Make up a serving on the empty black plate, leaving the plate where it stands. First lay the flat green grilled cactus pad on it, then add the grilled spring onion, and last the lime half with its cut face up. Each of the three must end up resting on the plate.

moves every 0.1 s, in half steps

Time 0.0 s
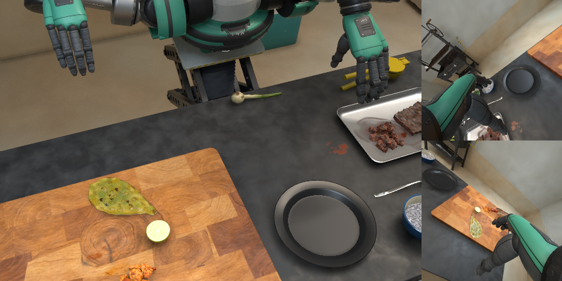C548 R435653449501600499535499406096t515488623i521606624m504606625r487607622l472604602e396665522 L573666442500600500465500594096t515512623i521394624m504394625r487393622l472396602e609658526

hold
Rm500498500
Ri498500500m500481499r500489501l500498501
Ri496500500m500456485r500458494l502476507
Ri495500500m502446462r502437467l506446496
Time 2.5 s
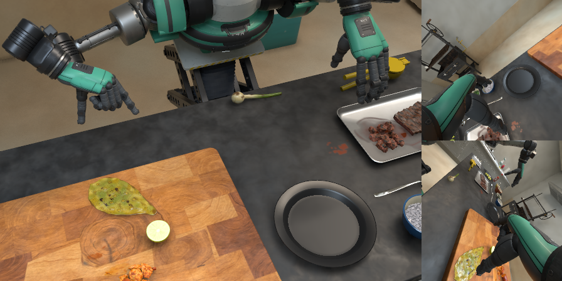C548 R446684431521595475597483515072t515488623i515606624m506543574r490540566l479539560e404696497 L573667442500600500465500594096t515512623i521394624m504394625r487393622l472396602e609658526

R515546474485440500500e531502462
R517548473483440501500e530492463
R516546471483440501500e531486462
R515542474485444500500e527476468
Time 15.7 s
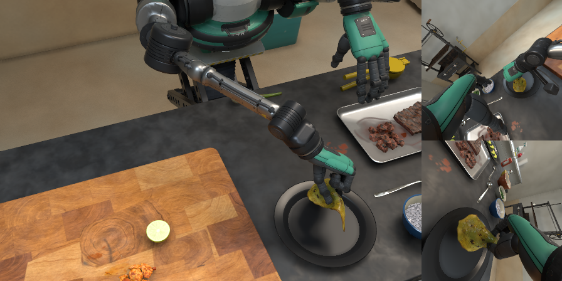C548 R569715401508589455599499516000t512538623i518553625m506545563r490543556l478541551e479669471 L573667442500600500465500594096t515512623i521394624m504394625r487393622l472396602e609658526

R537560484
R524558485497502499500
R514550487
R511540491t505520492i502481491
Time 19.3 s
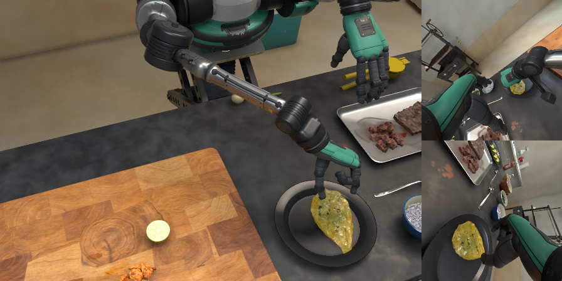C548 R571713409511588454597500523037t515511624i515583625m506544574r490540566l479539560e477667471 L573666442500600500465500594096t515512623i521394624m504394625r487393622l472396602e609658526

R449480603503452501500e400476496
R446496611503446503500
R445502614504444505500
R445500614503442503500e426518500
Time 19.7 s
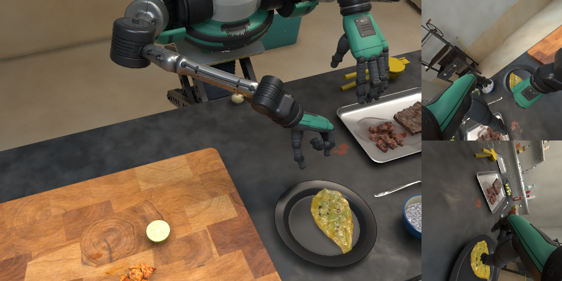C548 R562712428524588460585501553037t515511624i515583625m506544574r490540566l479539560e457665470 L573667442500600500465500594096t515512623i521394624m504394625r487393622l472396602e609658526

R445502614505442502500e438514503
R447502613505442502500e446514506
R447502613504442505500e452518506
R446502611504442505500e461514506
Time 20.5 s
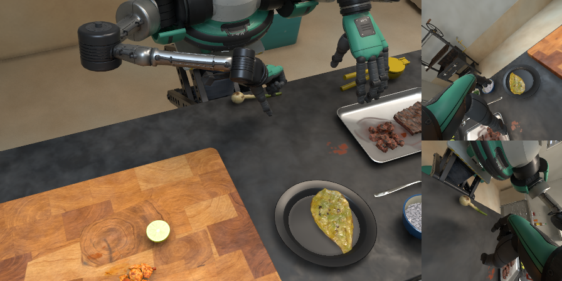C548 R539713478542590492515502599037t515511624i515583625m506544574r490540566l479539560e438670473 L573667442500600500465500594096t515512623i521394624m504394625r487393622l472396602e609658526

R451502607504444505500e490504502
R455500596503448503500e500502500
R461500585503456503500e502502499
R471500568503464503500e505500498
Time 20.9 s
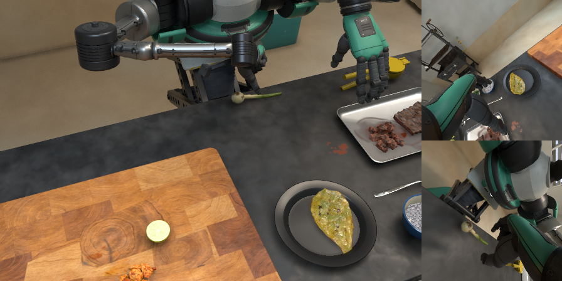C548 R530713497540591506482501598037t515511624i515583625m506544574r490540566l479539560e436670474 L573666442500600500465500594096t515512623i521394624m504394625r487393622l472396602e609658526

R479500551503472503500
R487500530503484501500
hold
hold
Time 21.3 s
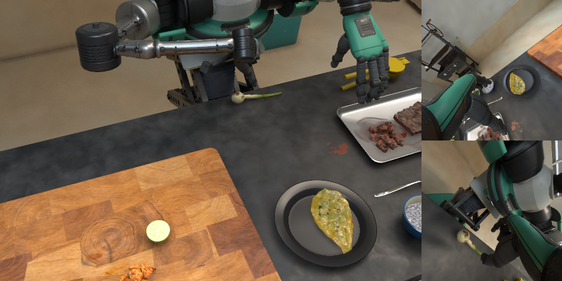C548 R528713503539591511473500596037t515511624i515583625m506544574r490540566l479539560e437670474 L573667442500600500465500594096t515512623i521394624m504394625r487393622l472396602e609658526

hold
R503522501500504500500t500503500i500497500
R504546500500508500500t500508500i500491500
R504558500500508500500t500501500i500498500e497516497
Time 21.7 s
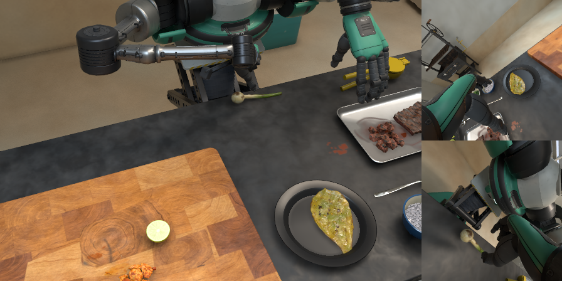C548 R528719503539591510476500597030t515515624i515577625m506544574r490540566l479539560e437672473 L573666442500600500465500594096t515512623i521394624m504394625r487393622l472396602e609658526

R503554501500506500500t500507500i501493500m500500499r500501499l500501499
R501550502t500501500i500498500m500499500r500501500l500501500
R501544502500502500500t500504500i500496500
R500534500t500504500i500497500m500500501r500500501l500500501
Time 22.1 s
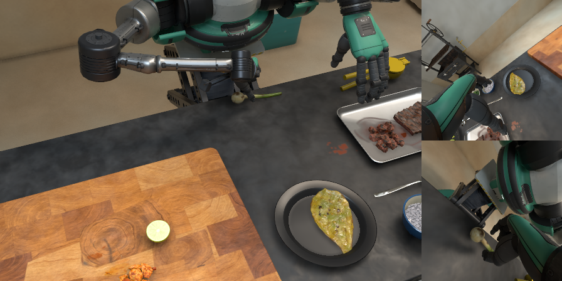C548 R529729503539591509478500598025t515518624i515574625m506543574r490541566l479540559e437676472 L573666442500600500465500594096t515512623i521394624m504394625r487393622l472396602e609658526

R498526501
R498516501t500507499i500493499m500500499r500500499l500500499
Rt501515497i502484497m500500497r500500497l500500497
Rt500502500i500499500m500501500r499500500l500499500
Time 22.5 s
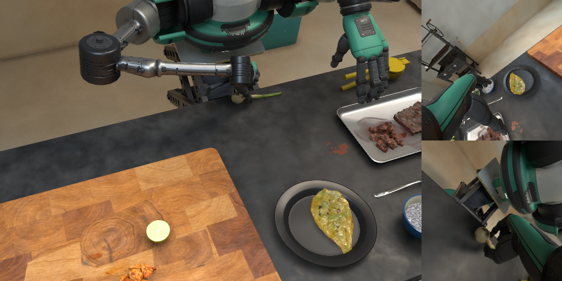C548 R529732503539591509478500598008t516530623i516562624m506543572r490540564l479540558e437678472 L573666442500600500465500594096t515512623i521394624m504394625r487393622l472396602e609658526

Rt499495501i499506501m500500501r500500501
hold
hold
Rt500505500i500497500
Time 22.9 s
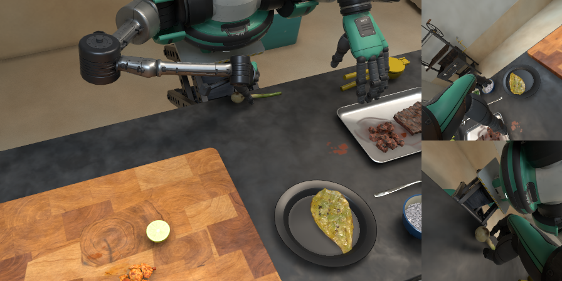C548 R529732503539591509478500598019t515523624i515570625m506543574r490540566l479539560e437678472 L573666442500600500465500594096t515512623i521394624m504394625r487393622l472396602e609658526

hold
Rt500505500i500496500
Rt500504500i500497500
Rt500504500i500496500
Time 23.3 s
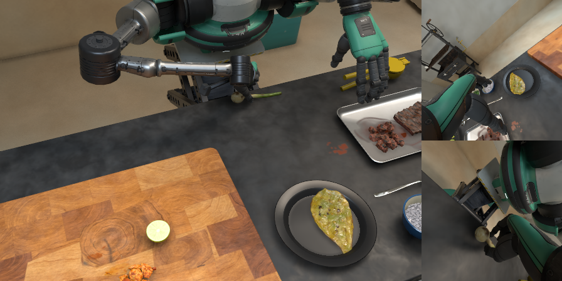C548 R529732503539591509478500598010t515530624i515566625m506543574r490540566l479539560e437678472 L573666442500600500465500594096t515512623i521394624m504394625r487393622l472396602e609658526

Ri500496500
Rt500503500i500496500
Rt500504500i500496500
Rt500504500i500496500
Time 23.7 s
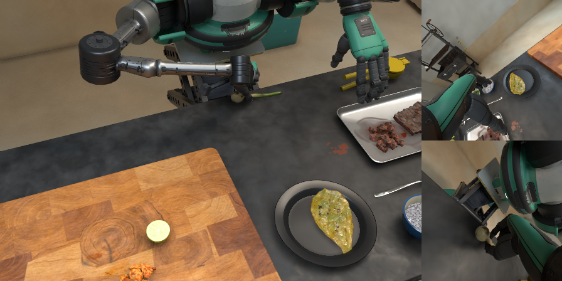C548 R529732503539591509478500598004t515533624i515561625m506543574r490540566l479539560e437678472 L573666442500600500465500594096t515512623i521394624m504394625r487393622l472396602e609658526

Rt500502500i500496500
Rt500503499i500497499
Rt501508497i501492497m500500498r500500498l500501498
Rt501514495i502487495m500500497r500500497l501500497
Rm500500497l501501497
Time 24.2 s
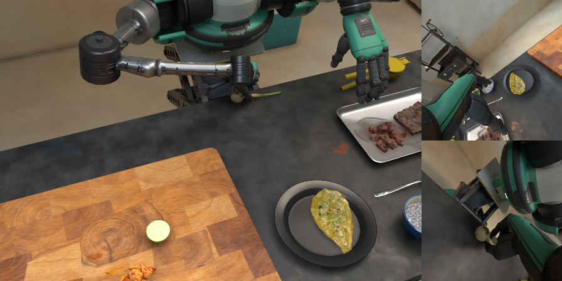C548 R529732503539591509478500598002t515535624i516559625m507543572r490540564l479539558e437678472 L573666442500600500465500594096t515512623i521394624m504394625r487393622l472396602e609658526

Rm500500497r500500497l501501497
R500498500m500500497r500500497
R502494499m500500497l500500498
R501488497m500500497r500500497l500500498
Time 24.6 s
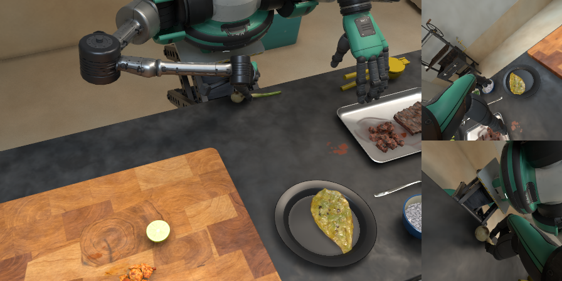C548 R529732503539591509478500598001t515535624i516559625m507544568r491540561l479540555e437678472 L573666442500600500465500594096t515512623i521394624m504394625r487393622l472396602e609658526

R500478496e499486503
R502470495m500500497r499501497l500501498e499484503
R503464492e503480503
R503460492t502513496m500500497l500501498e499484503
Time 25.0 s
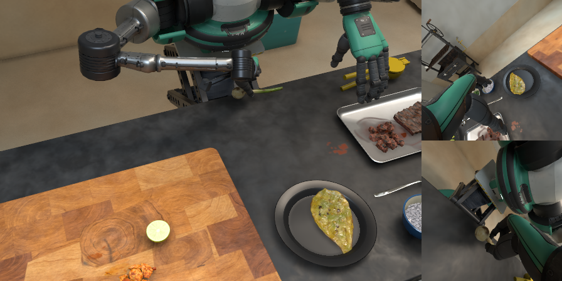C548 R529726501540591509478500598001t515535624i516559625m507544565r490541558l479541552e437675473 L573666442500600500465500594096t515512623i521394624m504394625r487393622l472396602e609658526

R503460492m500501498r500501499
R501462493
R502472495
R501486497t501513496i502487496r500501499l500501500
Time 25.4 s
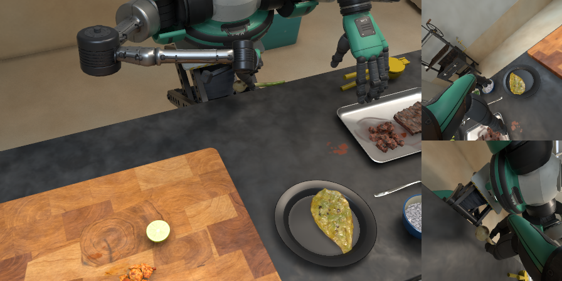C548 R530719500540591509478500598002t515535624i516560625m507545563r490542557l478541551e437673473 L573666442500600500465500594096t515512623i521394624m504394625r487393622l472396602e609658526

hold
hold
hold
R507484475500502500500
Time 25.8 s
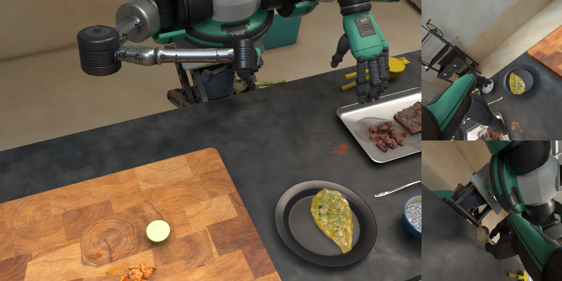C548 R530718500540591509478500598002t515535624i516560625m507545563r490543556l478542551e437673473 L573667442500600500465500594096t515512623i521394624m504394625r487393622l472396602e609658526

R514470448500504500500e514486498
R522462420500508500500
R527466407498516501500
R529476398498528501500e520492496
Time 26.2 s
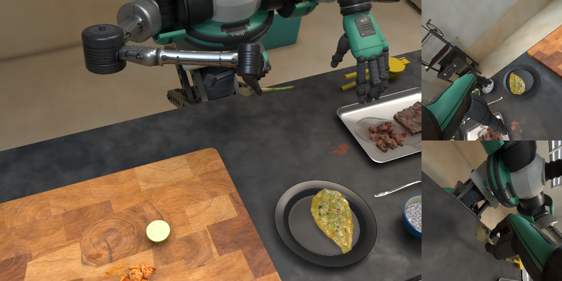C548 R534712485540591507484500599002t515535624i516560625m507545563r490543556l478542551e441671472 L573666442500600500465500594096t515512623i521394624m504394625r487393622l472396602e609658526

R530488395498538501500e516492497
R530496390498546501500e514500496
R531506388498550501500e515502495
R532508385497554499500e517504495
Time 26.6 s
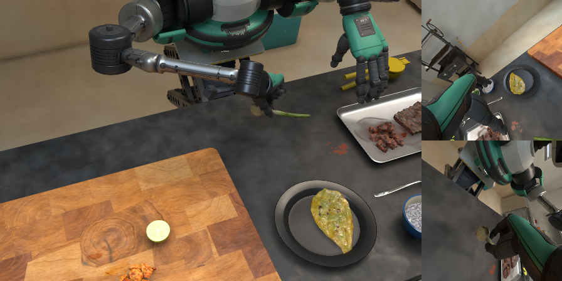C548 R540711463540592495514499599002t515535624i516560625m507545563r490543556l478542551e445670471 L573667442500600500465500594096t515512623i521394624m504394625r487393622l472396602e609658526

R533506387497554499500e522500495
R534506389497554499500e528500494
R534508389498554501500e536502493
R533506387497556499500e539498494
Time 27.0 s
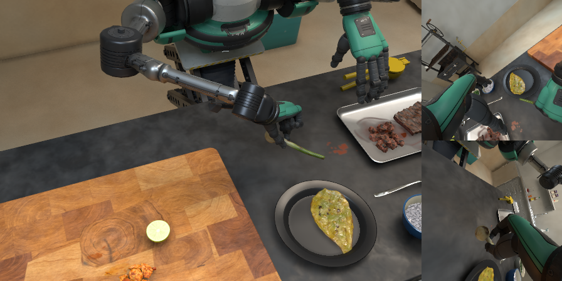C548 R547712439535592481549499587002t515535624i516560625m507545563r490543556l478542551e451671470 L573666442500600500465500594096t515512623i521394624m504394625r487393622l472396602e609658526

R533510387497554499500e546500495
R534510389497552499500e557502495
R532518394497548499500e562518492
R529530408496540500500e560534491
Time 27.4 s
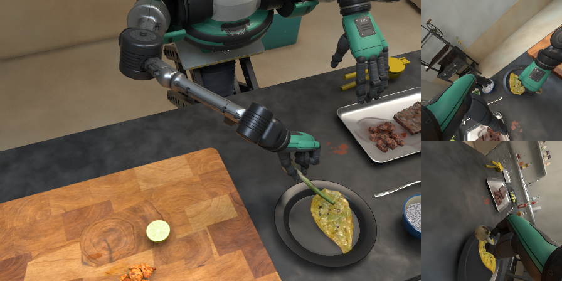C548 R552714418527592471574499567002t515535624i516560625m507545563r490543556l478542551e463672468 L573667442500600500465500594096t515512623i521394624m504394625r487393622l472396602e609658526

R524544426496530500500e558538492
R518552446497518499500e551534497
R513552461497508499500
R511546475
